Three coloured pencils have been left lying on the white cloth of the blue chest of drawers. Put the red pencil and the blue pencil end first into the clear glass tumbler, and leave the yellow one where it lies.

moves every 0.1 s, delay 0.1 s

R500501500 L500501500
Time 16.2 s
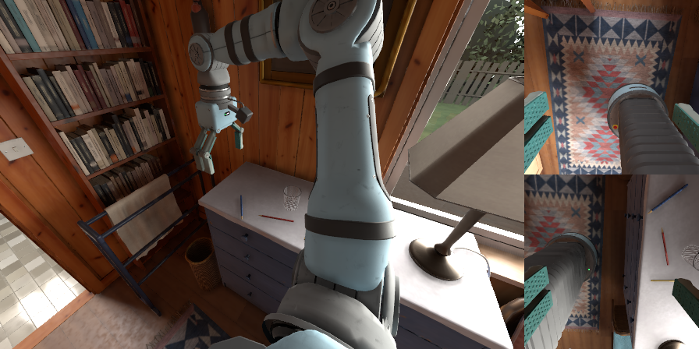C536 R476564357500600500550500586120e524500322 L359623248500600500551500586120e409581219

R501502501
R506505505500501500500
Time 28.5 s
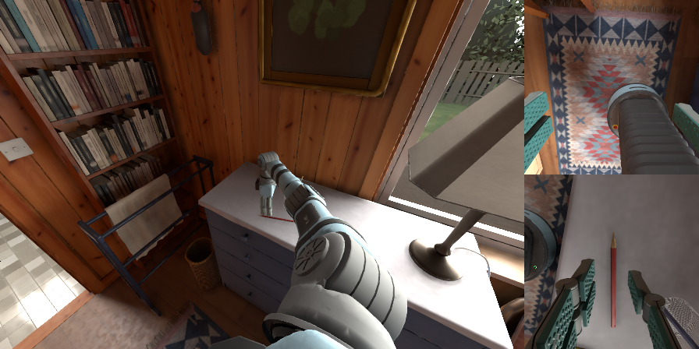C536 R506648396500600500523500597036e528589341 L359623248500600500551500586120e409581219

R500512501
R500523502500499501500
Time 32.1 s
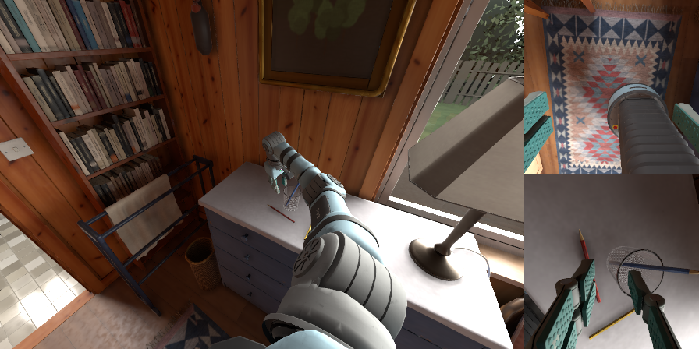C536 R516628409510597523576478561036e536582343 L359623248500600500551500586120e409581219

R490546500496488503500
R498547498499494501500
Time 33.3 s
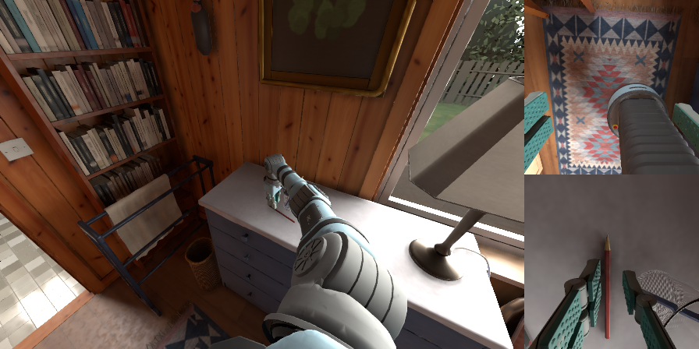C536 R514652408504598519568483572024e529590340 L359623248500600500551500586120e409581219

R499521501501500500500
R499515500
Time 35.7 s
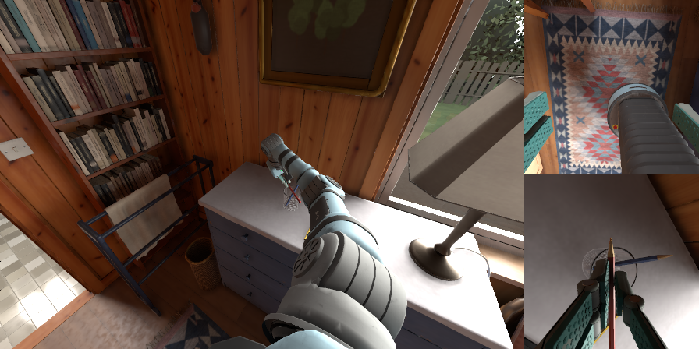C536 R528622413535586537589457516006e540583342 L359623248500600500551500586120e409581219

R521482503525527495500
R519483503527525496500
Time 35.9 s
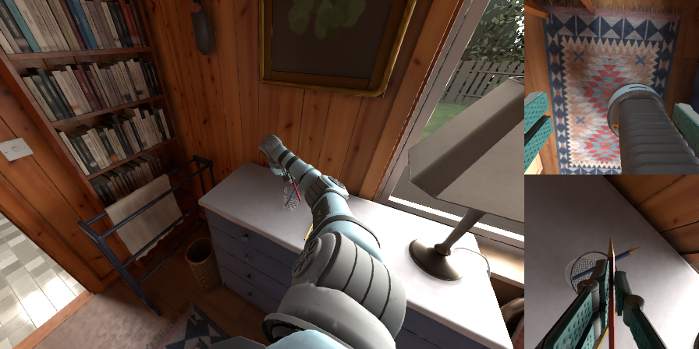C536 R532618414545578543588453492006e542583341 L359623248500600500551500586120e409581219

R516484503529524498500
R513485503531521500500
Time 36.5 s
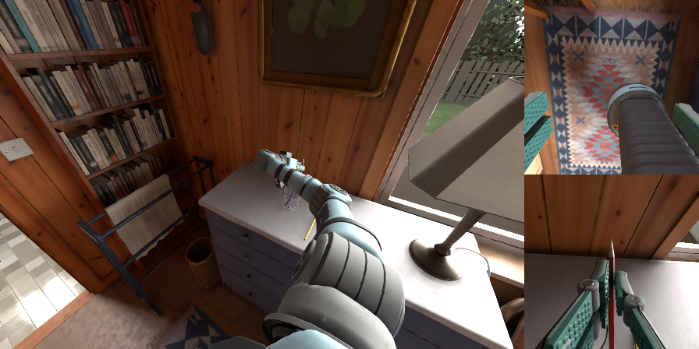C536 R539608416567543560571483432006e542589338 L359623248500600500551500586120e409581219

R499495496525513497500
R494500495516510496500
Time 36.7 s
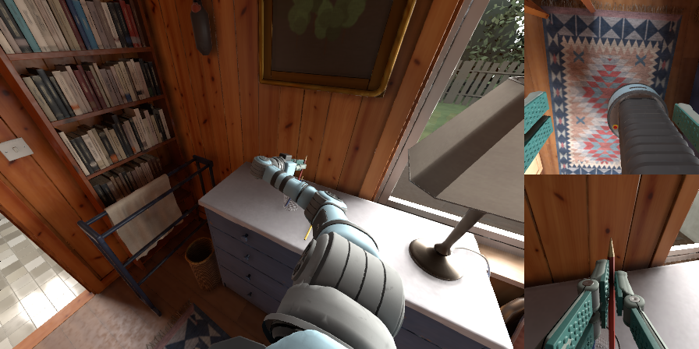C536 R540607415573531560564496424006e538594336 L359623248500600500551500586120e409581219

R494502496508506496500
hold
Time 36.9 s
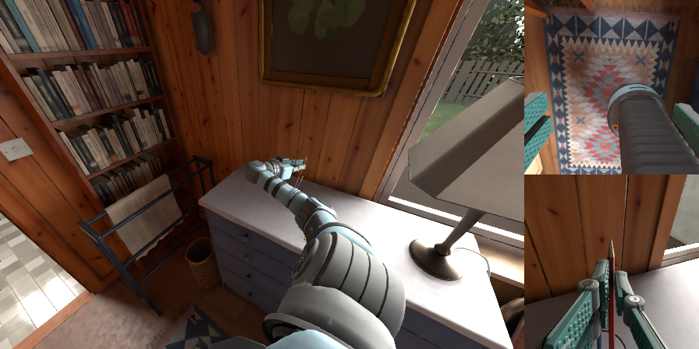C536 R538607414577525558560500420006e533597335 L359623248500600500551500586120e409581219

hold
hold
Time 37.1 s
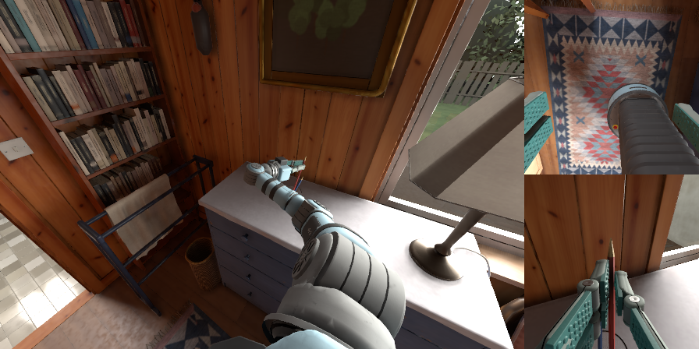C536 R538607414578524558560499420006e533598335 L359624248500600500551500586120e409581219

hold
hold
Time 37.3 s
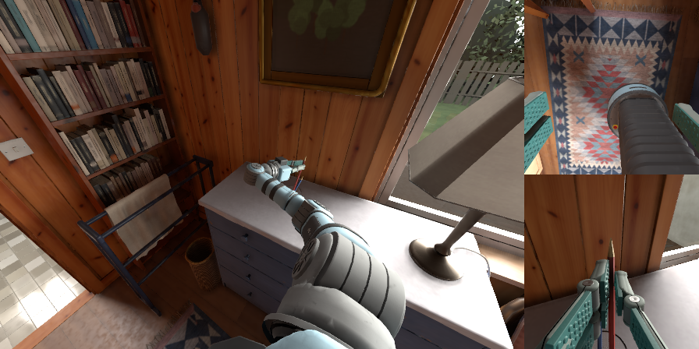C536 R538607414578524558560499420006e533598335 L359623248500600500551500586120e409581219

R500500500
hold
hold
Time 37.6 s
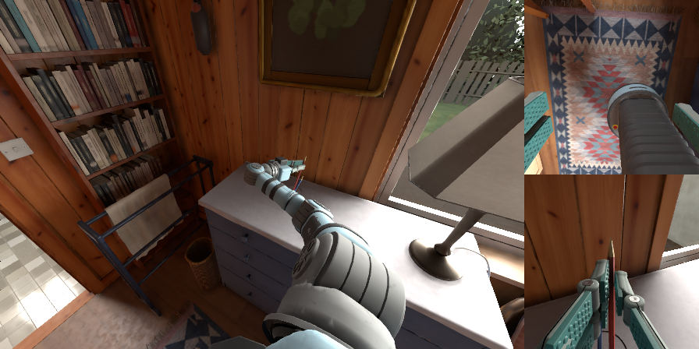C536 R538607414578524558560499420006e533598335 L359623248500600500551500586120e409581219

R500500499
hold
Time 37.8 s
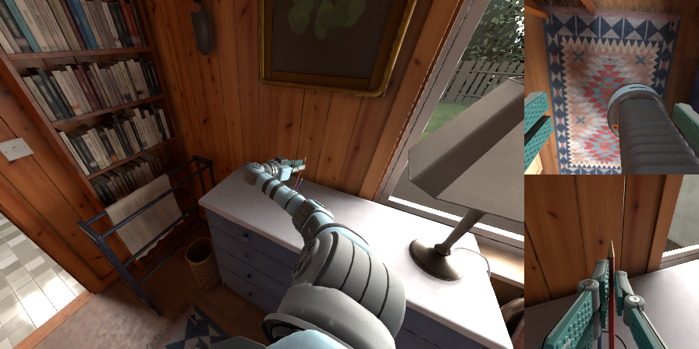C536 R538607414578524558560499420006e533598335 L359623248500600500551500586120e409581219

R500501500
R500508500
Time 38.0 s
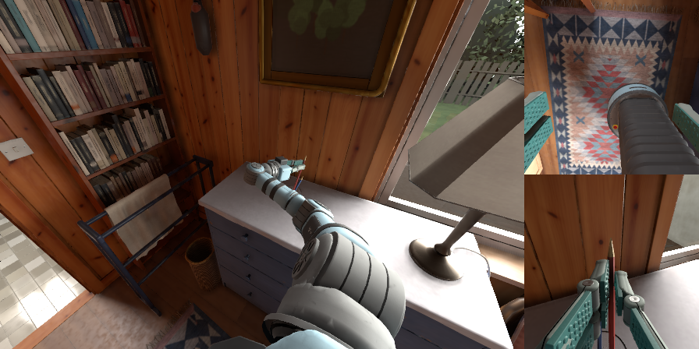C536 R538607414578524558560499420006e533598335 L359623248500600500551500586120e409581219

R500520499
R501533499
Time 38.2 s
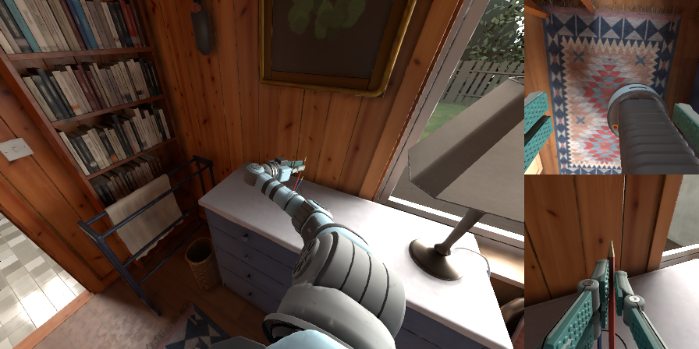C536 R538610414578524558560499420006e532599335 L359623248500600500551500586120e409581219

R501544499
R500545499
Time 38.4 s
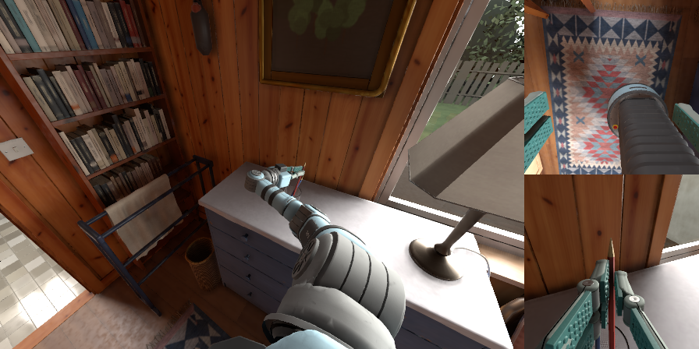C536 R539619414578524558560499420006e530602333 L359623248500600500551500586120e409581219

R499539499500499501500
R498528499
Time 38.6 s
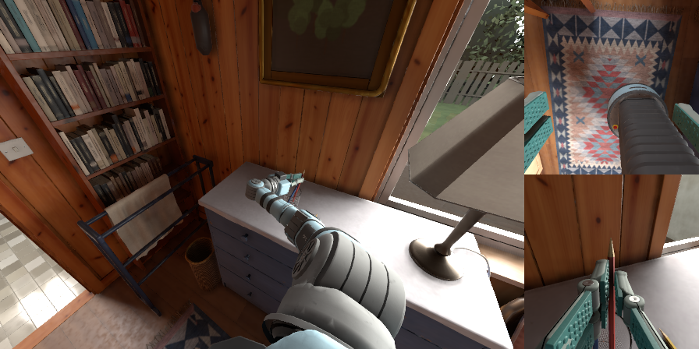C536 R539627414578523558560499420006e526604331 L359623248500600500551500586120e409581218

R499518499
R500510500
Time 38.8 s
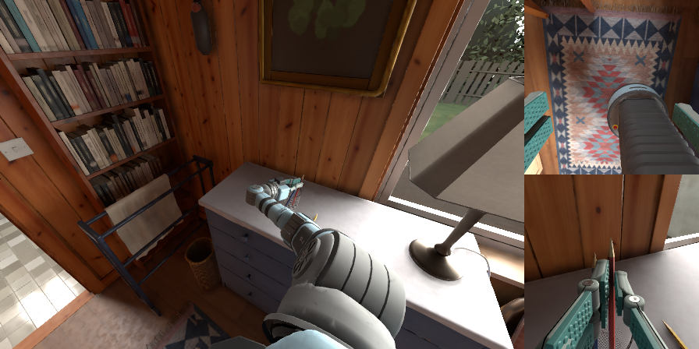C536 R539631414578524558560500420006e525605330 L359623248500600500551500586120e409581219

R500505500
hold
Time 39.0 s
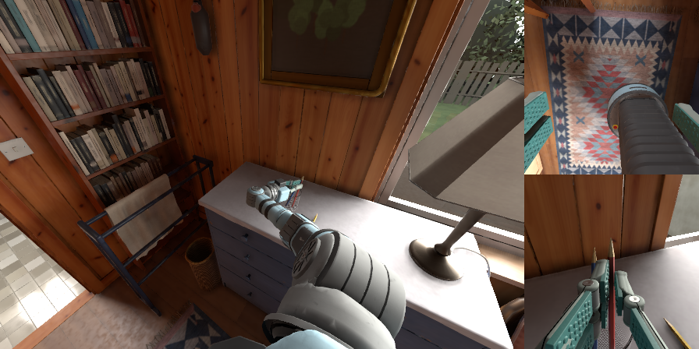C536 R539632414578524558560500420006e525605330 L359623248500600500551500586120e409581219

hold
hold
R500501500500500500530
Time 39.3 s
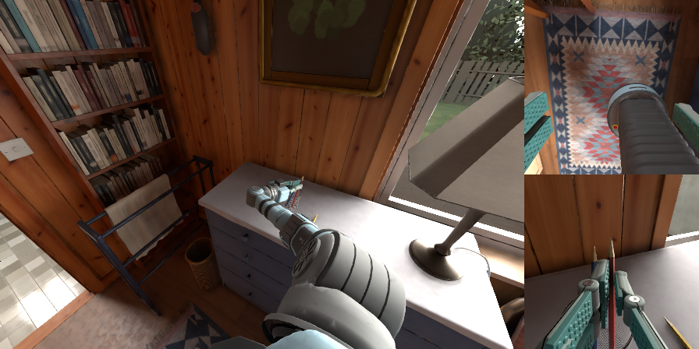C536 R538632414577524558560500420006e525605330 L359623248500600500551500586120e409581219

hold
hold
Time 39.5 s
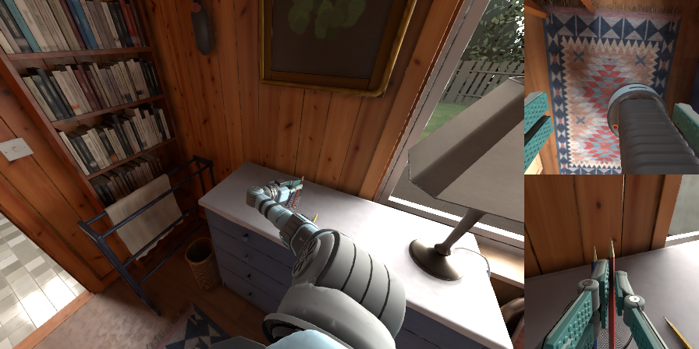C536 R539632414577524558560500420015e525605330 L359623248500600500551500586120e409581219

hold
hold
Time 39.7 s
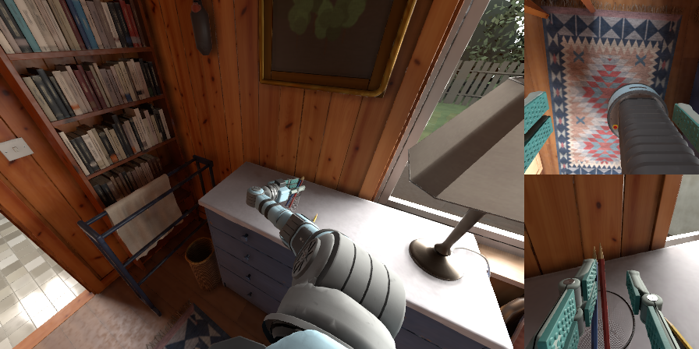C536 R539632414577524558560500420036e525605330 L359623248500600500551500586120e409581219

hold
R496498497
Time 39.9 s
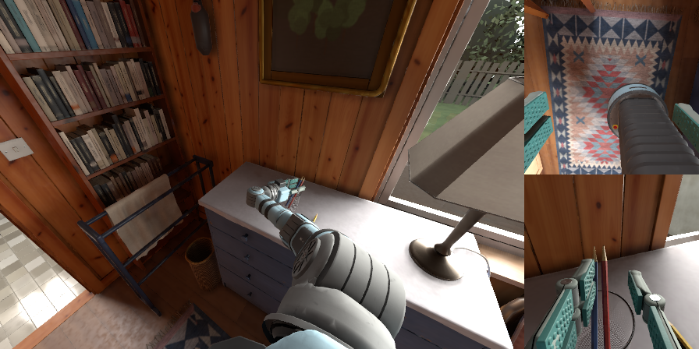C536 R539632414577524558560500420036e525605330 L359623248500600500551500586120e409581219

R488493491
R481486486
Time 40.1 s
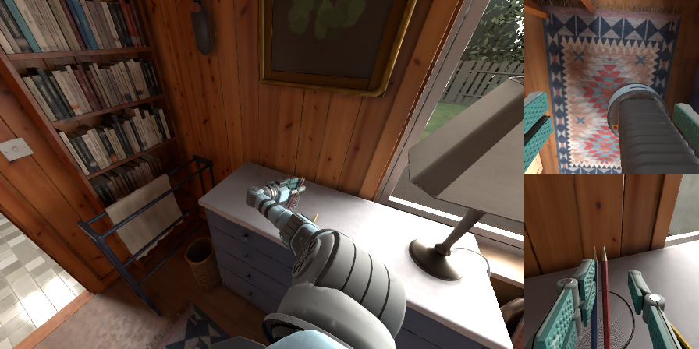C536 R537631413577525558560500420036e525606329 L359623248500600500551500586120e409581219

R477480482
R476475481
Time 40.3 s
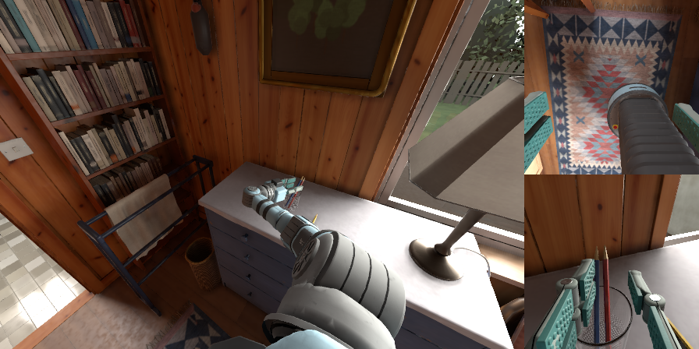C536 R533627409577525559561500421036e525607328 L359623248500600500551500586120e409581219

R477471482
R481472485
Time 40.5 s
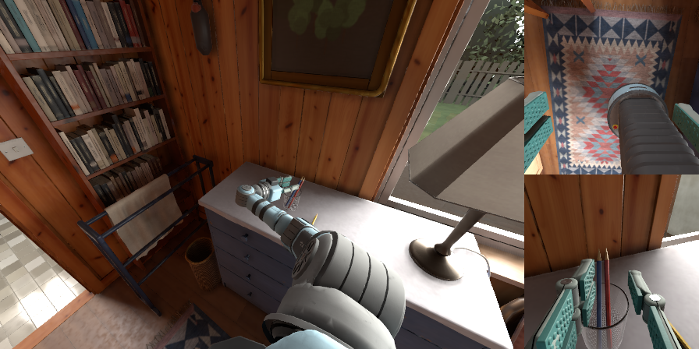C536 R527622405577525559561500421036e525608328 L359623248500600500551500586120e409581219

R486477489
R492485494
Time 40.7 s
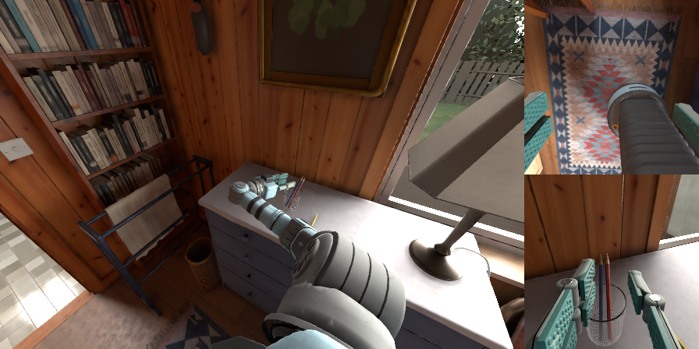C536 R524616402577525559561500421036e523608328 L359623248500600500551500586120e409581219

R497493498
hold
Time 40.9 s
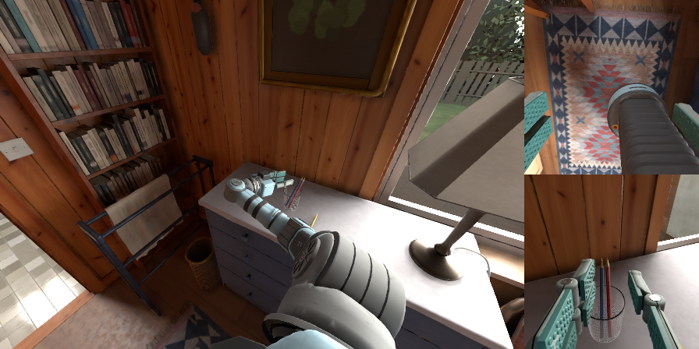C536 R522613401577525559561500421036e523607328 L359623248500600500551500586120e409581219

hold
hold
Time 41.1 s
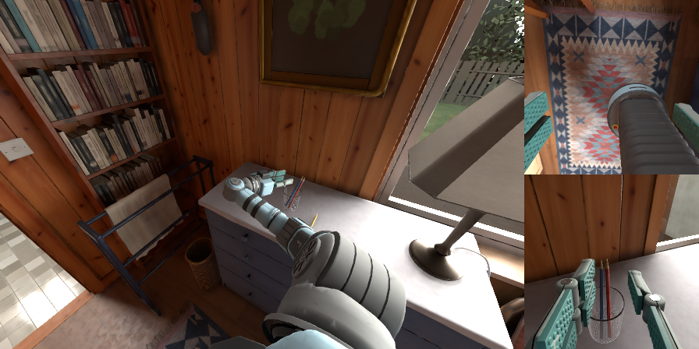C536 R522613401577525558560500420036e522607328 L359623248500600500551500586120e409581219

hold
hold
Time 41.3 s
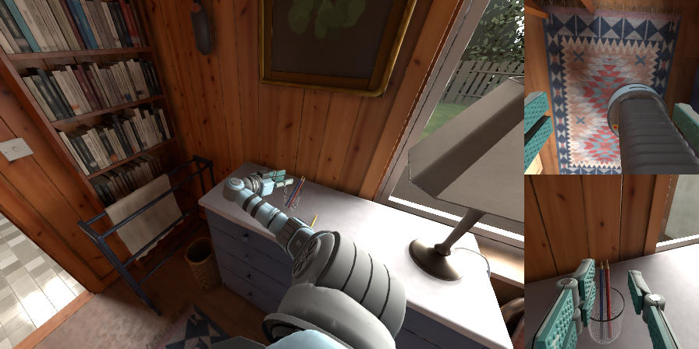C536 R522613401577524558560500420036e522607328 L359623248500600500551500586120e409581219

hold
hold
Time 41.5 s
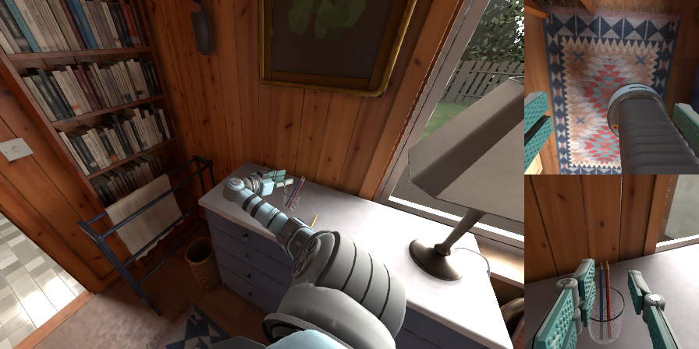C536 R522613401577524558560500420036e522607328 L359623248500600500551500586120e409581219

hold
hold
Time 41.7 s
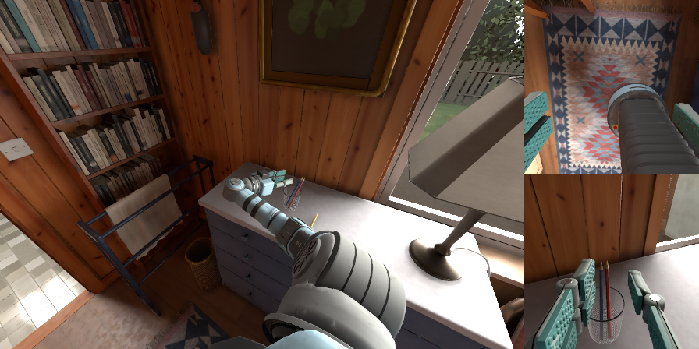C536 R522613401577524558560500420036e522607328 L359623248500600500551500586120e409581219

hold
hold
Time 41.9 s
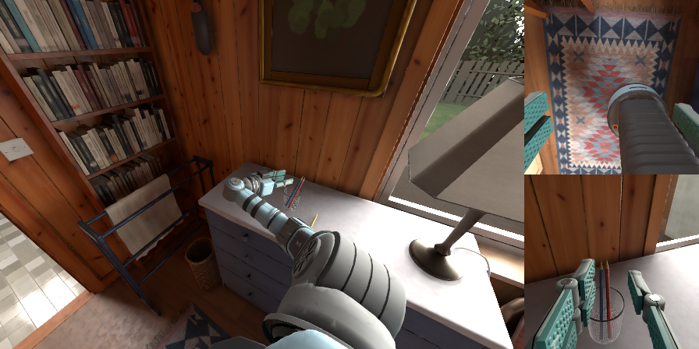C536 R522613401577524558560500420036e522607328 L359623248500600500551500586120e409581219

done
